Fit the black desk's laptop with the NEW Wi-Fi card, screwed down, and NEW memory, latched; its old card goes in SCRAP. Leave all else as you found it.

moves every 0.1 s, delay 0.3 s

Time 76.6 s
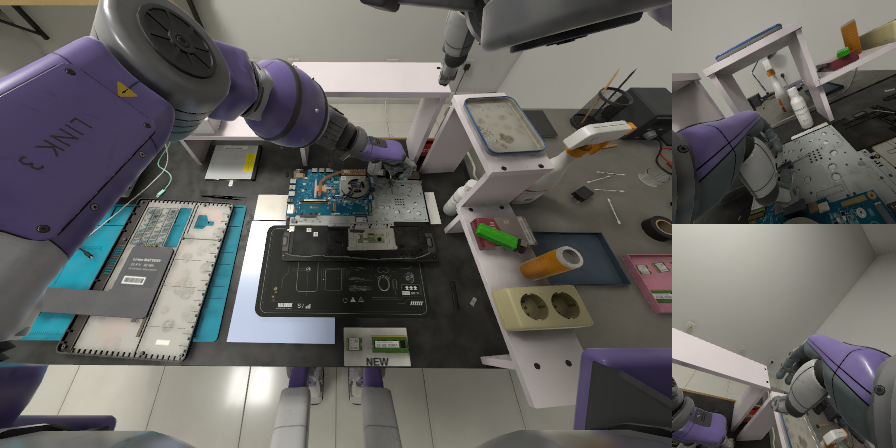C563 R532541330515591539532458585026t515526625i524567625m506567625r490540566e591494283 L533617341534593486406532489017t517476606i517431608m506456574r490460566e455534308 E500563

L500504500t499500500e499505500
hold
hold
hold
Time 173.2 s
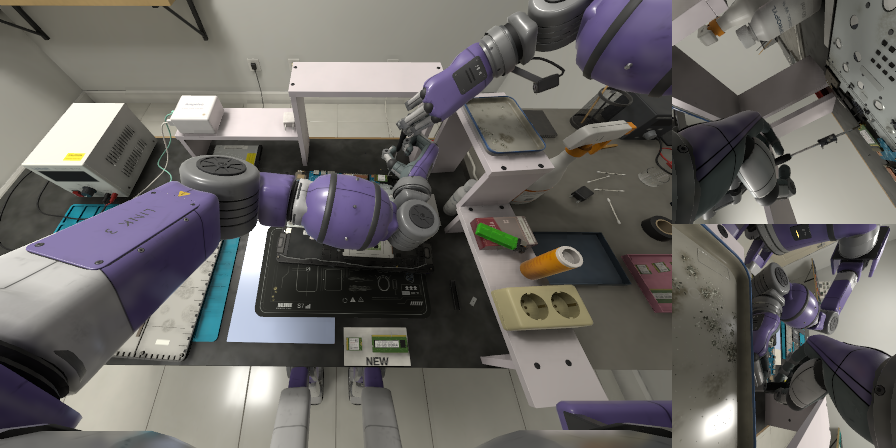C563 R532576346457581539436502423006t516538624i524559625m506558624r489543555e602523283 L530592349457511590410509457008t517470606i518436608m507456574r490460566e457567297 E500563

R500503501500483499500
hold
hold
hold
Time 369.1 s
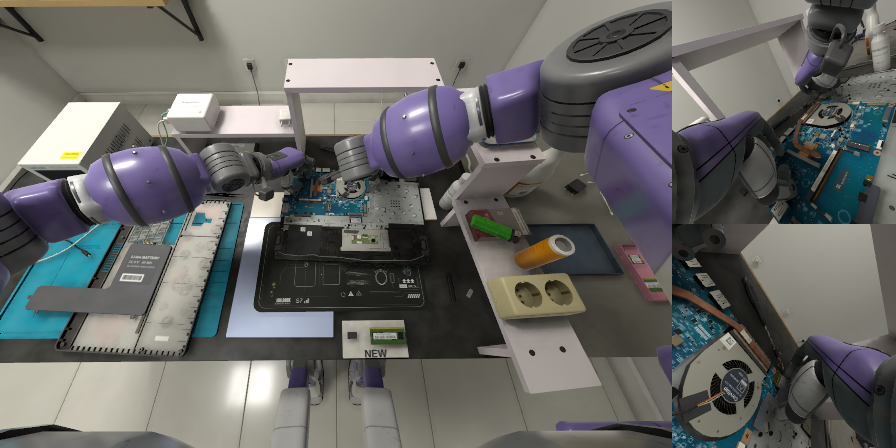C563 R524621352544590503504494600005t517531607i518564608m506538607r489548616e561535306 L476622345527596509444523420008t517471603i518438607m507457574r490460566e393558278 E500563

Lt503501502
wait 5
Lt503500502
hold
hold
hold
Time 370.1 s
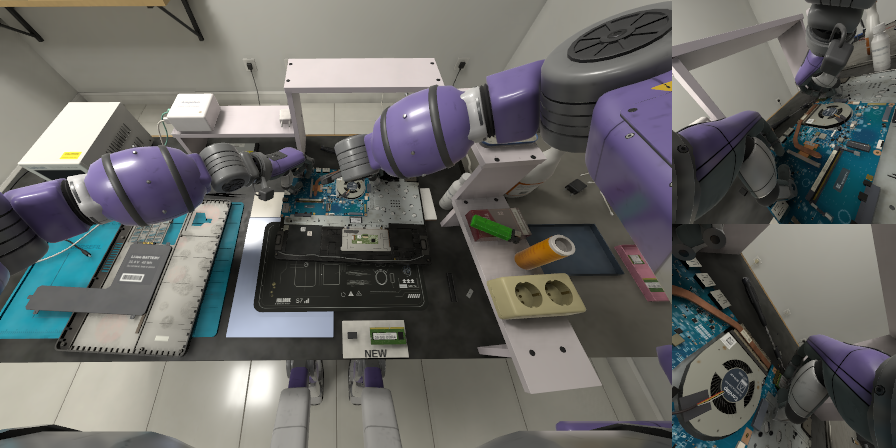C563 R524621352544590503504494600005t517531607i518564608m506538607r489548616e561535306 L476622345527596509444523420008t517471603i518438607m507457574r490460566e394558278 E500563

R492501500e493497502 L503511500
R493500500e496497501 L502511500
R495500500e496499501 L501511499
R496501500 L500510499
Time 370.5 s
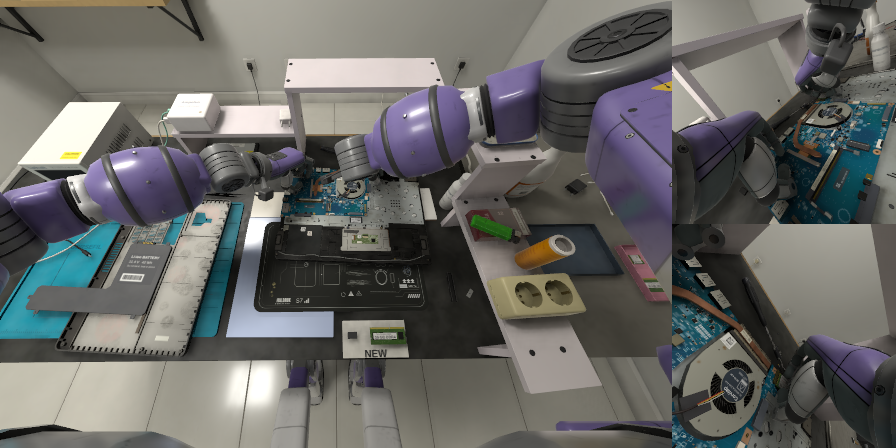C563 R524621352544590503504494600005t517531607i518564608m506538607r489548616e561535306 L476622345527596509444523420007t518470603i518438607m507457574r490460566e393558278 E500563

R497501500
R498501500 L500509499
Lt501501502
hold
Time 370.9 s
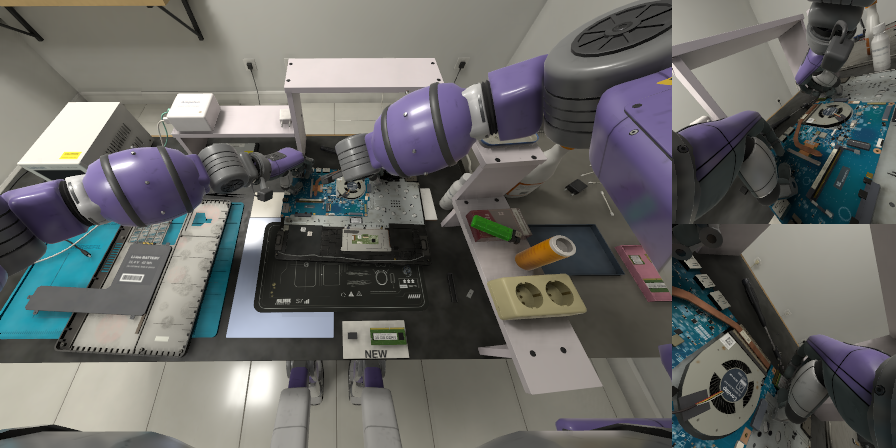C563 R524621351544590503504495600005t517531607i518564608m506538606r489548616e561533306 L476622345527596509445523420007t519469603i518438607m507457574r490460566e393558278 E500563

L500509498t500501502
hold
Rt500502498i500498499 L500509499
Rt500501500i500499500 Lt500502502
Rt500499500i500501500
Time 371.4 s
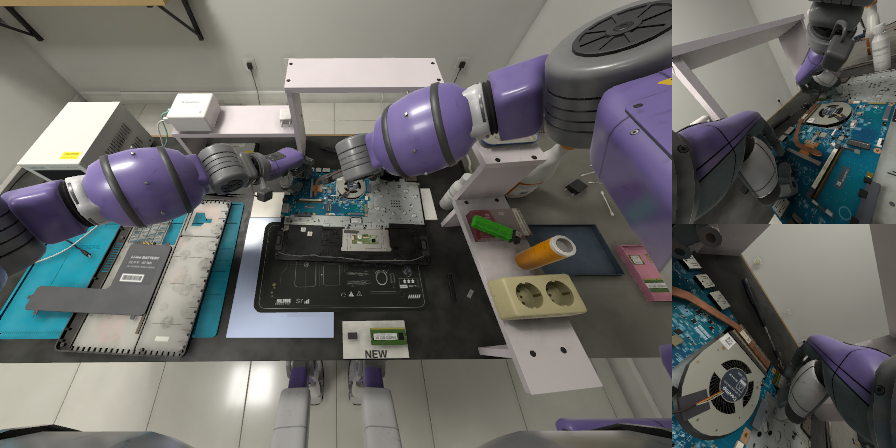C563 R524621351544590503504495600005t517531607i518564608m506538606r489548616e561533306 L476622345527596509445523420006t519469603i518438607m507457574r490460566e393558278 E500563

Rt500498500
Rt499497501i500502500 Lt499502502
Rt499496502i500503500
Rt499497501i499505500m501498488r501490485 Lt499501502
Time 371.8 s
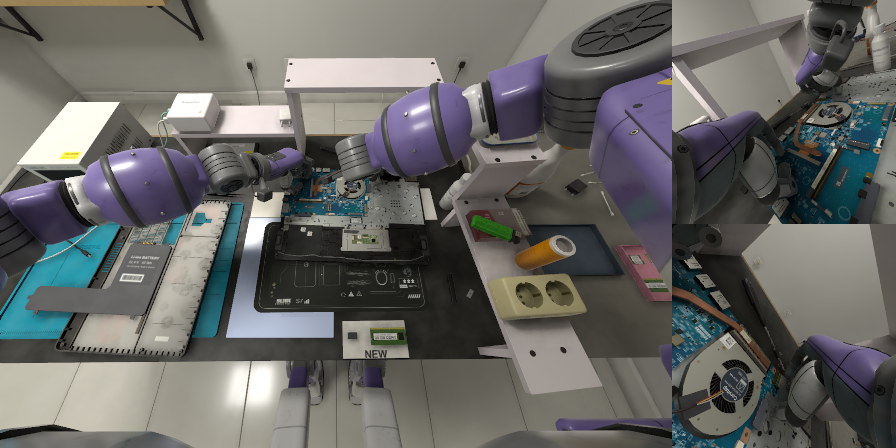C563 R524621351544590503504495600005t518531607i518564608m506538607r489548616e561533306 L476622345527596509445523420006t519469603i518438607m507457574r490460566e393558278 E500563

Rt500498499m501501474r502486471
Rt499498498m500503471r501491466
Rt500498498m500504484r501500471
Rm500503494r500502484
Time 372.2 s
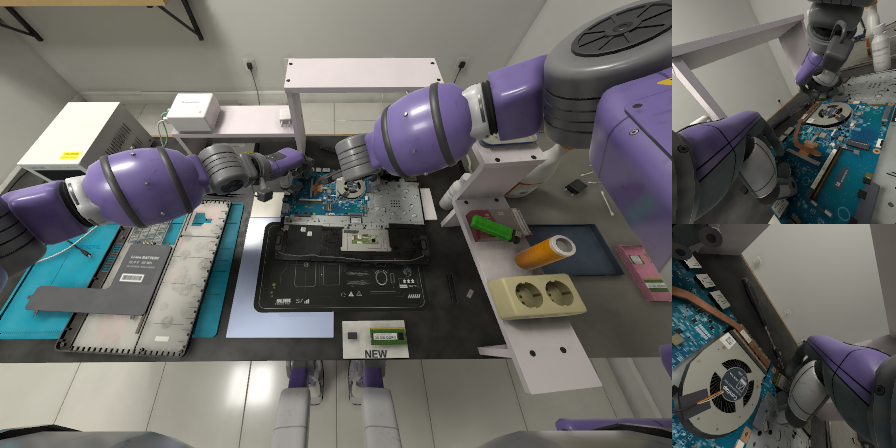C563 R524621351544590503504495600011t517527609i518568608m506538600r490541607e561533306 L476622345527596509445523420006t518469603i518438607m507457574r490460566e393558278 E500563

Rt500499500m500502497r500503490
Rr500501496
Rt500499500r500502497
Rm500501499r500502497
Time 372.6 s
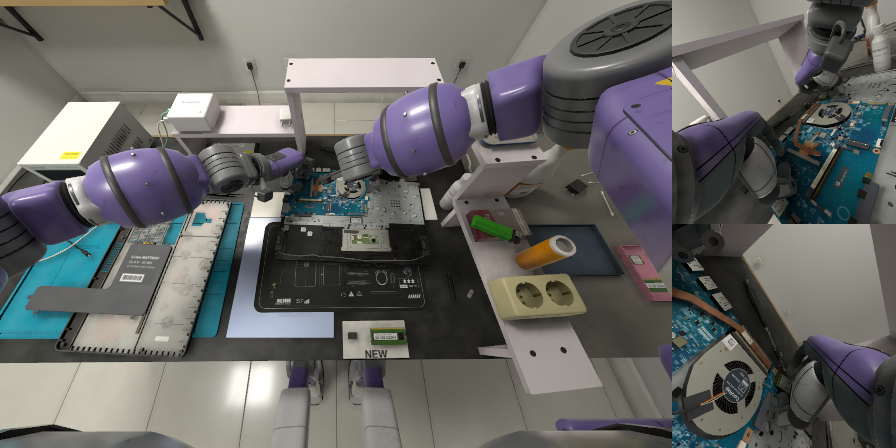C563 R524621351544590503504495600016t517525606i517570608m506542577r490537572e561533306 L476622345527596509445523420006t518469603i518438607m507457574r490460566e393558277 E500563

Lt499502502
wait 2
R499498501 L500507500t497510504i499492500
R498495501 L500505500t497512505
R497490501 L499503499t496513505
R496485499501500501500 L498502498
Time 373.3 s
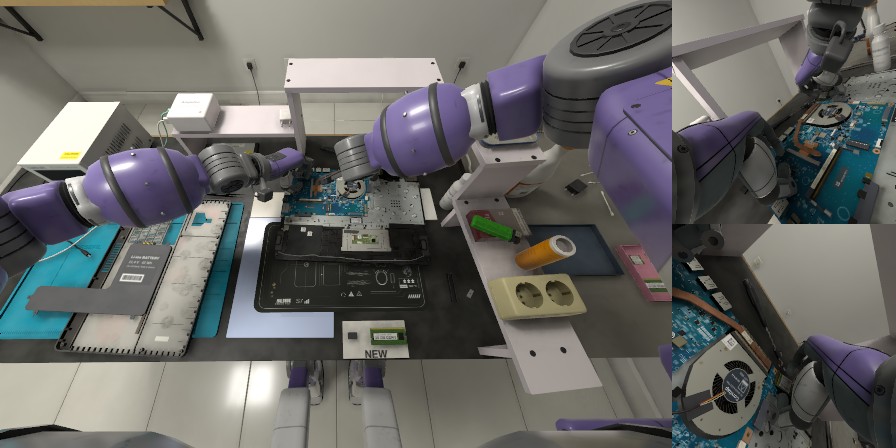C563 R524621351544590503504495600017t516524606i517570608m506544574r490540566e561533306 L476622345527596509445523420006t518469603i518438607m507457574r490460566e393558277 E500563

R498476494504502502500 L497500498t497511504
R500468489506504504500e514481497 L497498498
R503459486508505506500e519475495 L496496499t497510501
R504454484509505507500e522474493 L496494499
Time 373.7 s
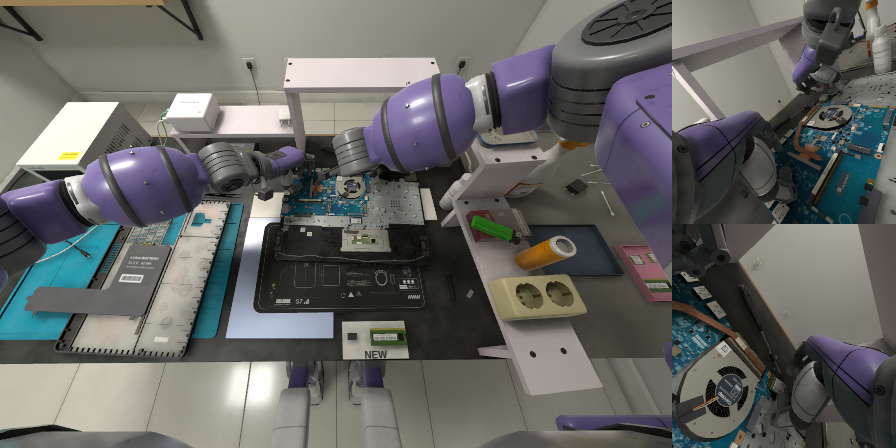C563 R523617351543590504504494600017t516524606i517570608m506544574r490540566e561531306 L477621345527596509445524420015t517473606i517431607m506457574r490460566e393558277 E500563

R504448484510505508500e521473491 L497490500t498505498
R504445484510505508500e520472490 L501486500t500500498
R504444485509506507500e518473489 L505486503500499500500t502494499e499498501
R504443485509506507500e516474488 L508488507500498500500t502493500e505496508
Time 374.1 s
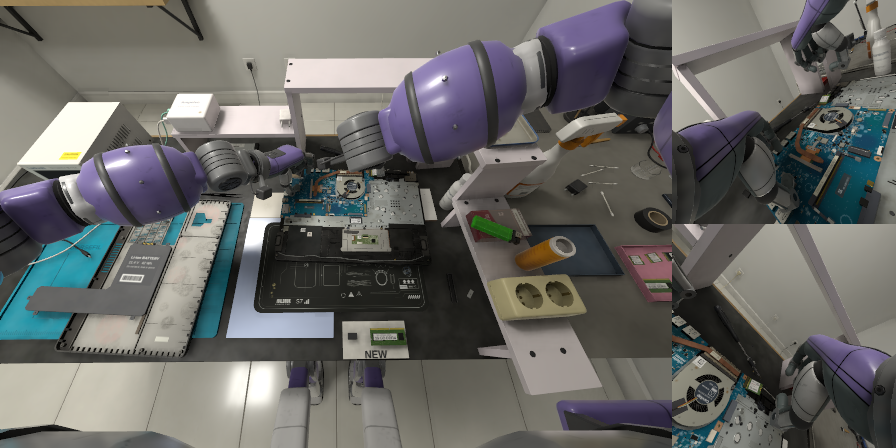C563 R523600346536593512511483598017t516524606i517570608m506544574r490540566e569522304 L476619345527596510445524420023t515482608i517430607m506457574r490460566e392557277 E500563

R504441485509505507500e514474486 L516490513499497501500
R504444485509505507500e512476486 L522494517499495501500t501497500
R504444486509506507500e511474485 L525495519499494501500
R503447486508505506500e509475485 L525496520499494502500
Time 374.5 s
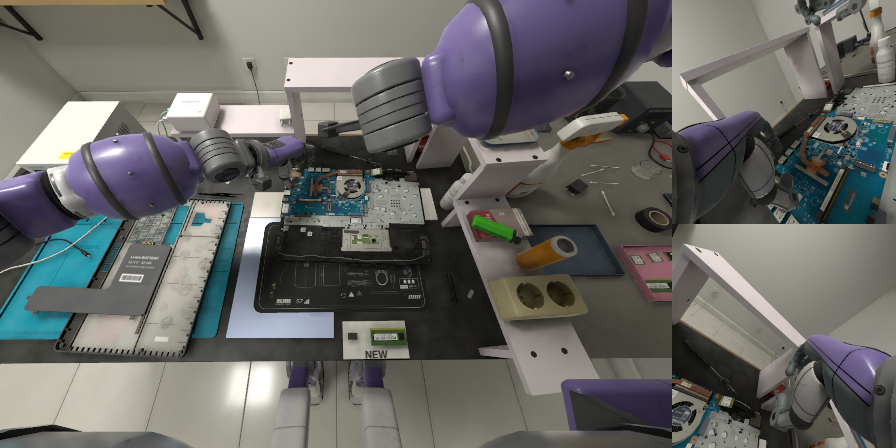C563 R525578340527594522520472594017t516524606i517570608m506544574r490540566e578509299 L477613345527596510446524419021t516480606i517430607m506457574r490460566e393555278 E500563

R502459489507504505500 L523499522499495502500
R501471493505503503500 L522503524499495502500
R501486497 L520509524499495501500
L520511525500495501500
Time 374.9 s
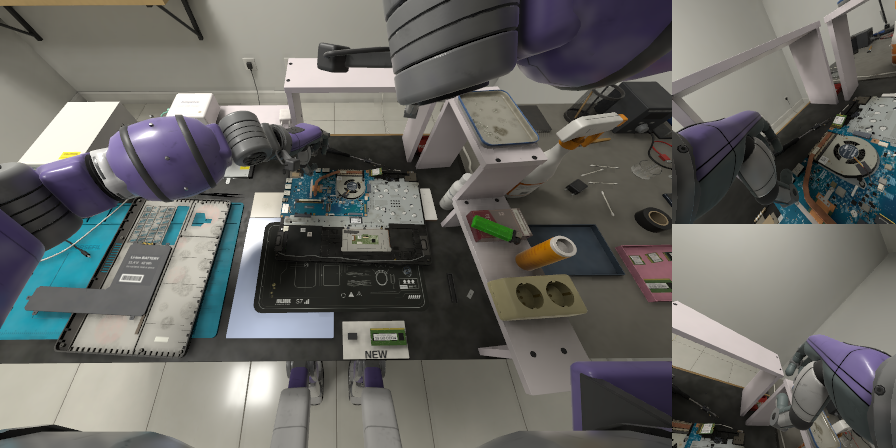C563 R526550333518592535532461586017t516524606i517570608m506544574r490540566e583498292 L488611354524596510452521415017t517476606i517430607m506457574r490460566e403558287 E500563

R500500501500500500500 L519512525500495502500
L518511524500496502500
R500501500 L514509519500497501500
L509506513500497500500
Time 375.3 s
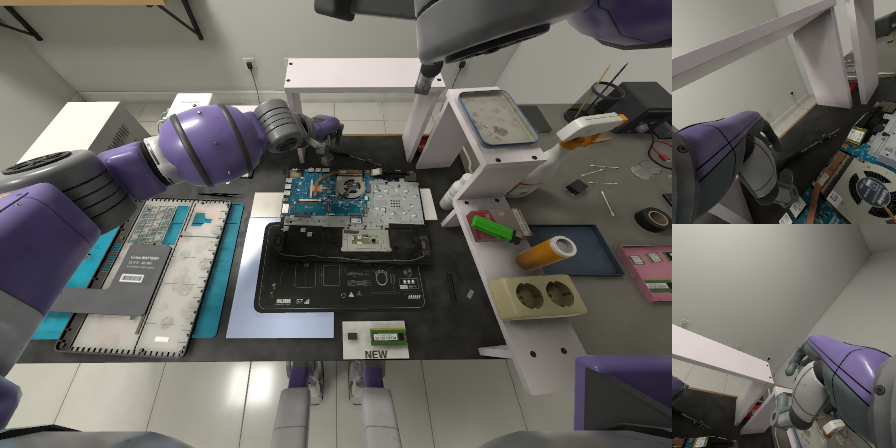C563 R526542331517591539535458584017t516524606i517570608m506544574r490540566e584495290 L497614364522597510458519411017t517476606i517430607m506457574r490460566e416560294 E500563

L505503506
hold
hold
hold
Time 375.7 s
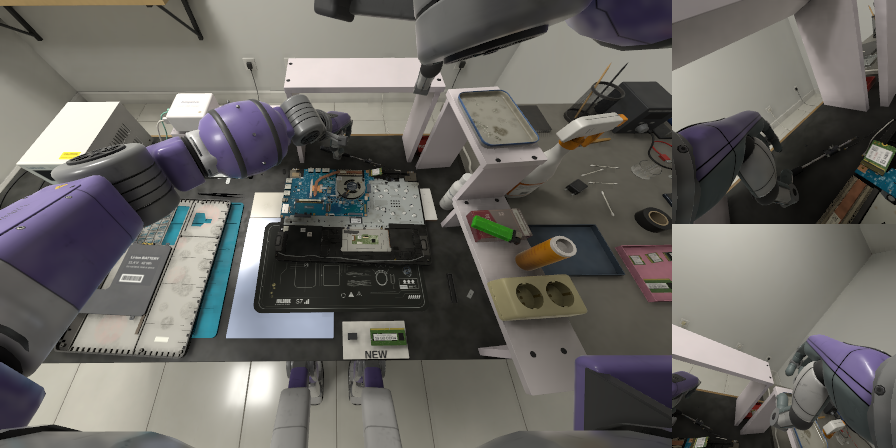C563 R526542331517591539535458584017t516524606i517570608m506544574r490540566e584495290 L503617373520598510463517409017t517476606i517430607m506457574r490460566e428562297 E500563

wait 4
Rt501500501i500501502m500500501
Rt501494509i500508511m499501512
Rt501482516i501522516m498514534
Rt500471515i505527513m499544546
Rt500472508i505524505m501557536
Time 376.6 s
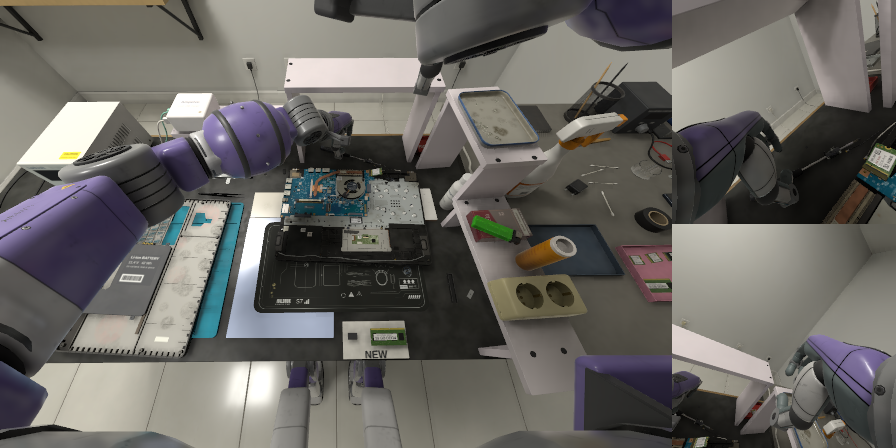C563 R526543331517591539535458584018t517524607i517570608m506544574r490540566e584496290 L504618373520597511463518409017t517476606i517430607m506457574r490460566e428562298 E500563

Rt498481501i505513500m502547515
Rt498491499i503506499m502524502
Rt498497499
Rm500503500
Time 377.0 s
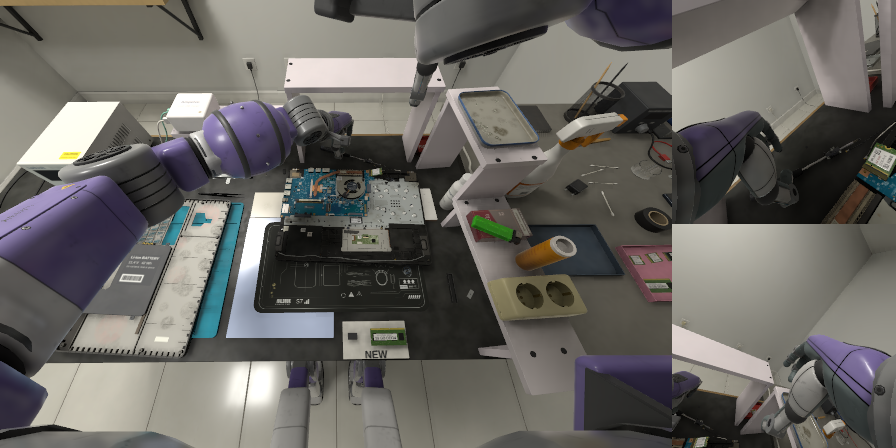C563 R526543331517591539535458584080t517496624i521600625m505582623r490540566e584496290 L504618373520597511463518409017t517476606i517430607m506457574r490460566e428562298 E500563

Rt499506501i500494501m500493500 L500502500
Rt500511501i500488501m500488500 L500506499
Rt500515501i500488501m500489500 L501512499
Rt500513500i500489500m500488500 L502517499
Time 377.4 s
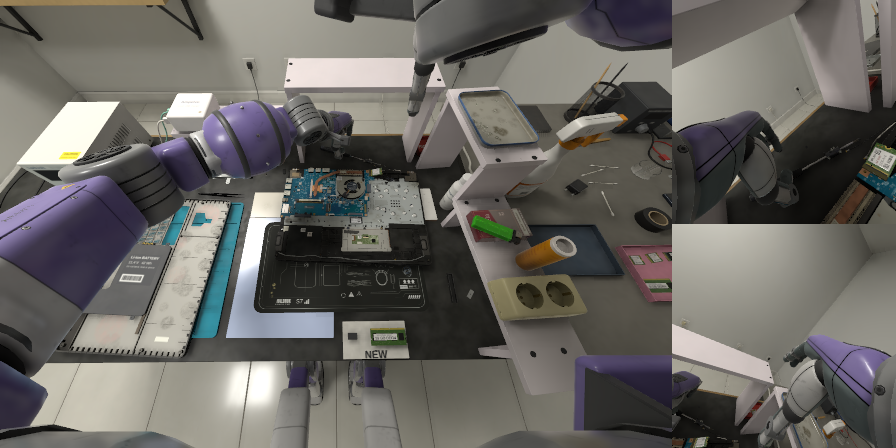C563 R526543331517591539535458584096t515488623i524606624m507606625r490540566e584496290 L504618373520597511463518409017t517476606i517430607m506457574r490460566e428562298 E500563

Rt500512500i500489500m500488500 L501518500e507505499
Rt500513500i500490500m500488500 L501515500e506503500
Rt500513500i500490500m500488500 L501511500
Rt500511500i500489500m500488500 L500508499
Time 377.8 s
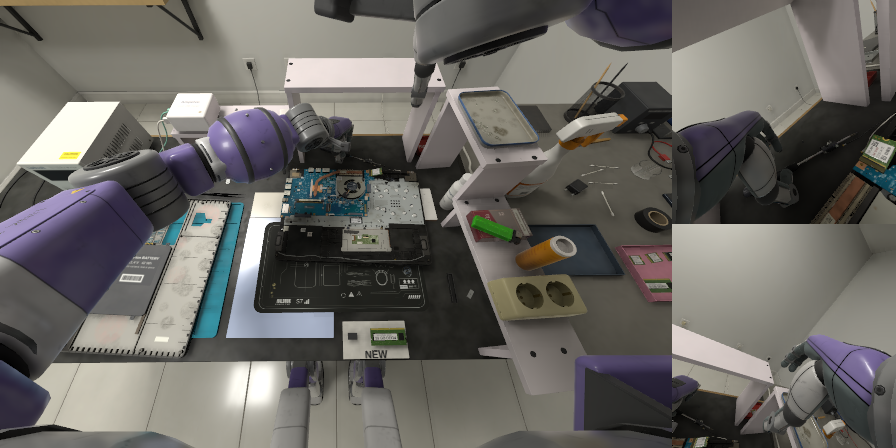C563 R526543331517591539535458584074t515503624i523591626m506592625r490540566e584496290 L504622373520597511463517409017t517476606i517430607m506457574r490460566e430564297 E500563

Rt500509500i500488500m500488500
Rt500509500i500487500m500489500 L500504500
Rt500508500i500494500m500494500
Rt500503500i500495500m500496500
